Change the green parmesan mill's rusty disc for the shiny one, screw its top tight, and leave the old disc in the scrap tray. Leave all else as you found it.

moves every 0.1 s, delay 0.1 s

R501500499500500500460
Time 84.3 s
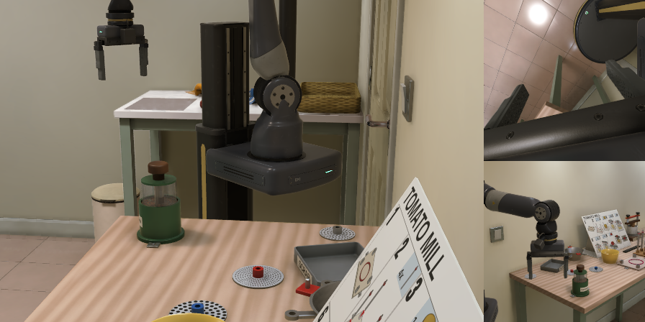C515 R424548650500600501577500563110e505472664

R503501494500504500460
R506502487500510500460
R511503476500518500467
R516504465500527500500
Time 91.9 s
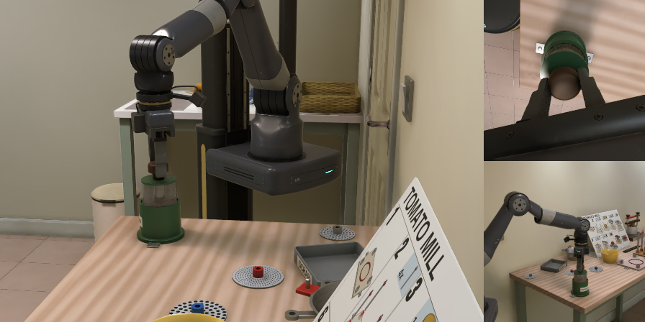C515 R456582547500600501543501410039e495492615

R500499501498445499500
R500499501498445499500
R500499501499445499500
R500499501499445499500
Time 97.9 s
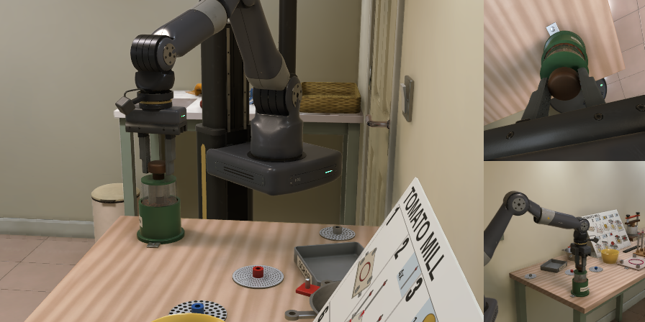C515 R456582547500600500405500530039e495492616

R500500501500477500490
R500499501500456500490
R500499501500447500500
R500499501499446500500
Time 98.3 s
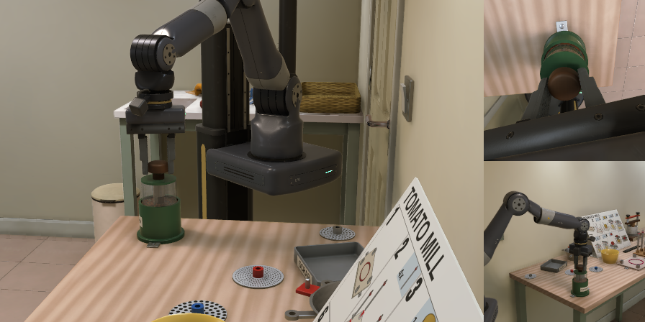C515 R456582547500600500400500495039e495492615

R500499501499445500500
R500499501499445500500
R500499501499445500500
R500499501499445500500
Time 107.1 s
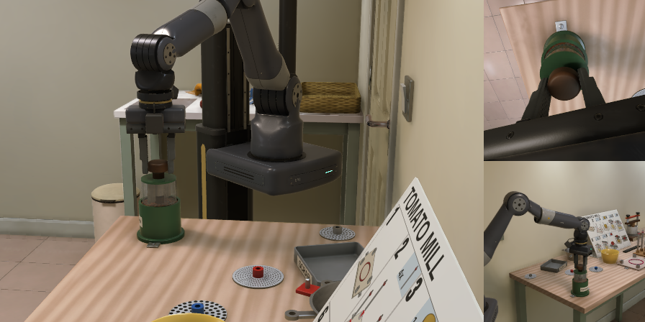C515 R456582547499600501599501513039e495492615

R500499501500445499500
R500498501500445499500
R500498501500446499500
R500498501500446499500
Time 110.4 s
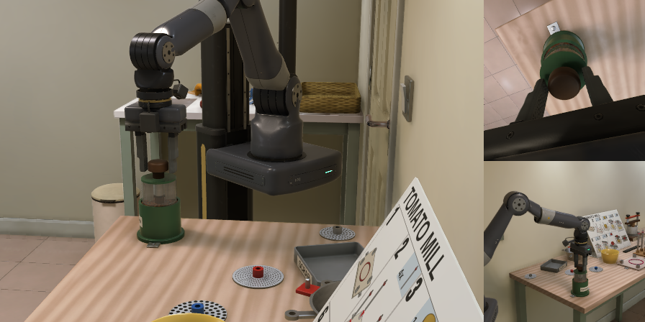C515 R457581547501600501594500466050e495492615

R500500500500554500500
R500500500500554500500
R500500501500555499500
R501499501500555499500
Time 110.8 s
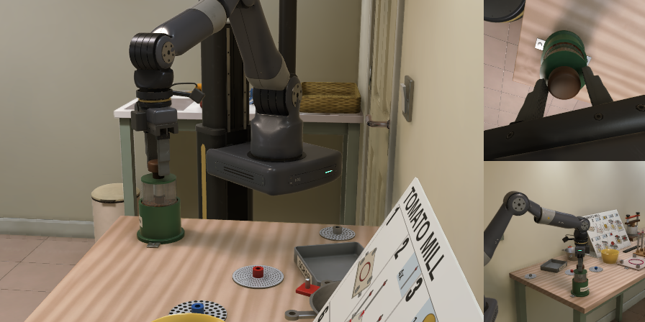C515 R456581547500600500538500408050e495492616

R501499501500555500500
R501500501501554500500
R500500501501555500500
R500500500500555500500
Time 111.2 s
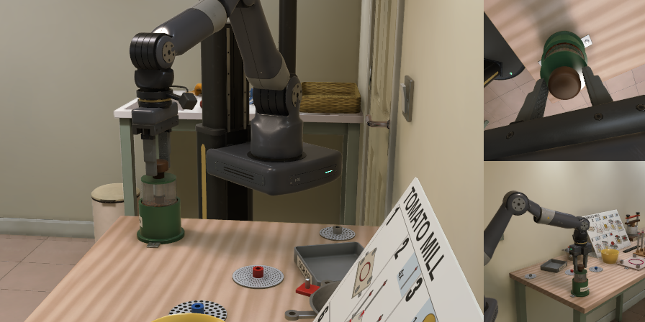C515 R457581547500600500458500409050e495492616

R500500500500555500500
R501500501500555500500
R501500501500555500500
R501499501500555500500
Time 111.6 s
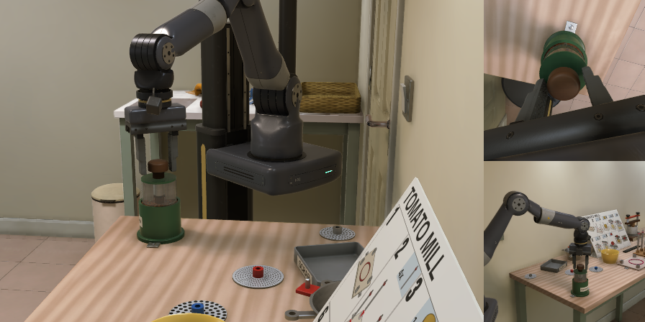C515 R456582547500600500404500471050e495492616

R500499500500542500500
R500499500500521500500
hold
hold
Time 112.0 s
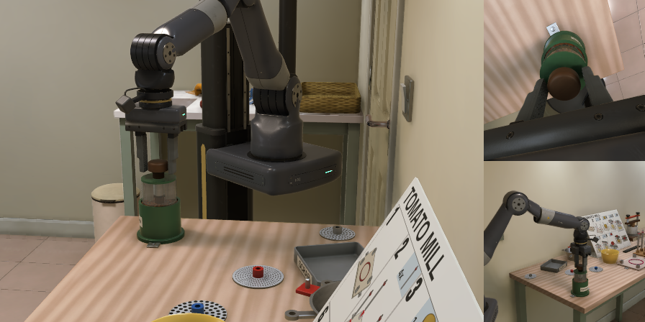C515 R456581547499600500405500530050e495492616

R501500501500500500460
R501500501500500500460
R500499501500499500460
R500499501500499500460
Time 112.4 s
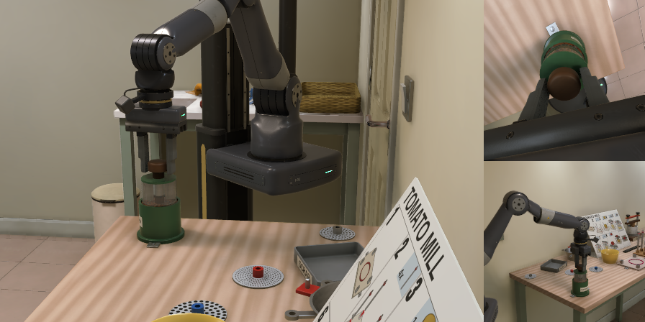C515 R456582547499600500405500530040e495492616

R500499501500500500500
hold
R500499501500488500500
R500499501500465500500
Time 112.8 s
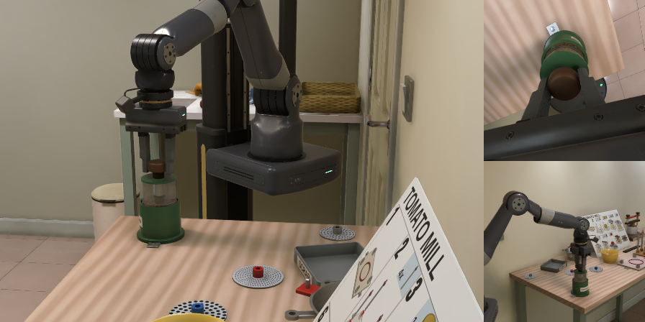C515 R456582547500600500404500528039e495492616

R500499501500450500500
R500499501499447500500
R500499501499446500500
R500499501499445500500
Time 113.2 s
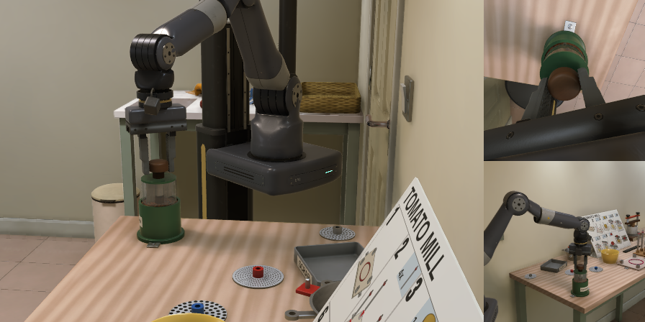C515 R456582547500600500406500466039e495492616

R500499501499445500500
R500499501499445500500
R500499501499445500500
R500499501499445500500
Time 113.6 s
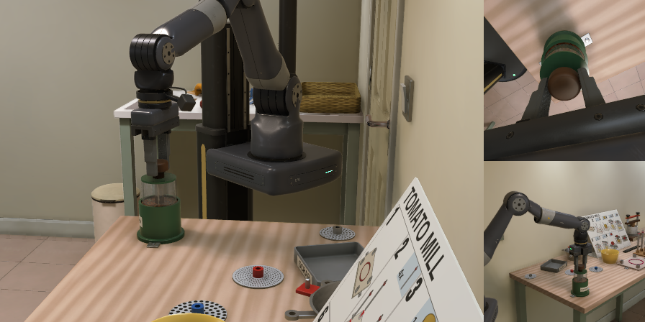C515 R456582547500600500463500407039e495492615

R500499501499445500500
R500499501499445500500
R500499501499445499500
R500499501499446499500
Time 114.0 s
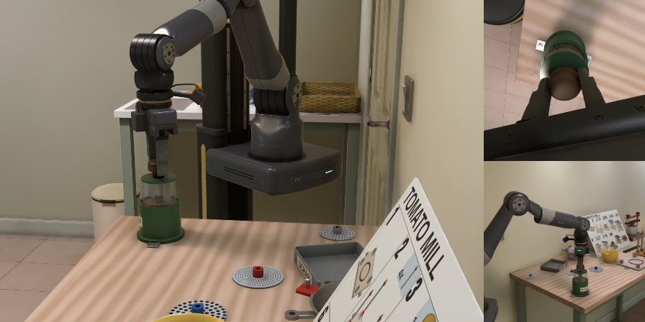C515 R456581547500600501553501415039e495492615

R500499501499445499500
R500499501499445499500
R500499501499445499500
R500499501499445499500
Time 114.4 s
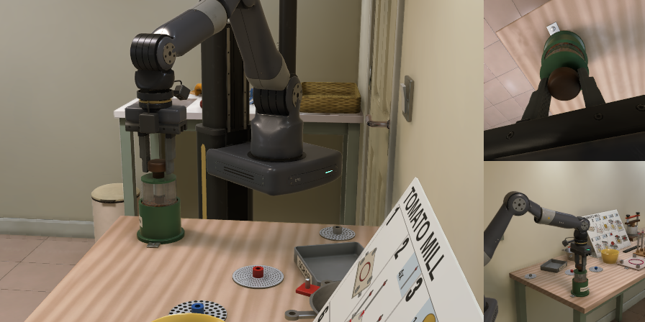C515 R456581547500600501596501472039e495492615

R500499501499446499500
R500499501499445499500
R500499501500445499500
R500498501500445499500
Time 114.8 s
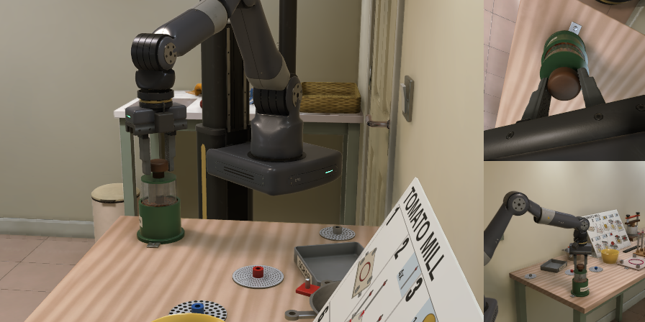C515 R456581547499600501585500552039e496492615

R500498501500445499500
R500497501500445499500
R500497501500446499500
R500496501500445499500
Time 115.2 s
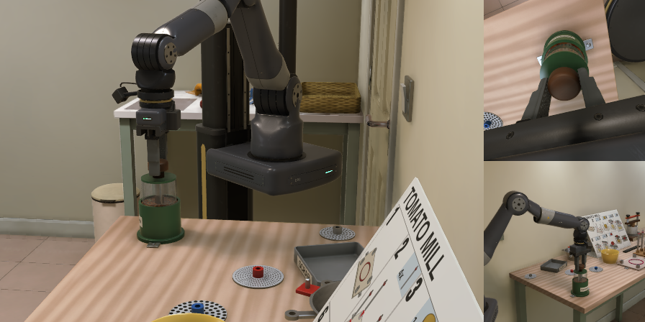C515 R456581547499600500518500598039e496492616

R500496501500445500500
R500495501500446500500
R500496501500458500500
R501499501500480500500
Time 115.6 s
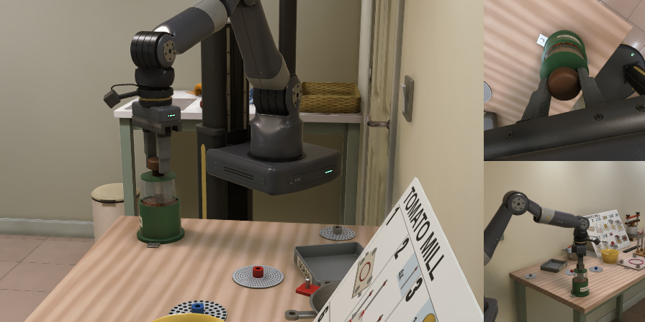C515 R456580547499600500439500579039e496491616

hold
hold
R500499500500500500500
hold
R501494501
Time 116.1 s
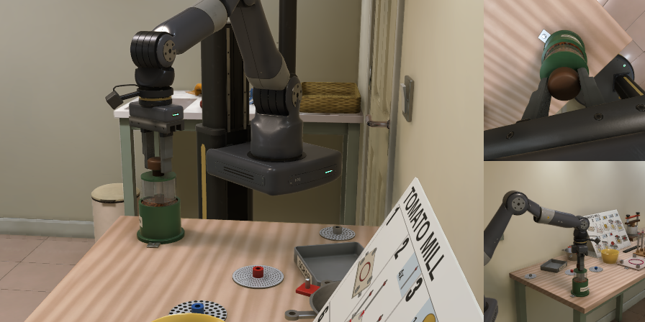C515 R456580547499600500426500567039e496491616

R501485501
R500477501
R500473501
R502472500500501500500
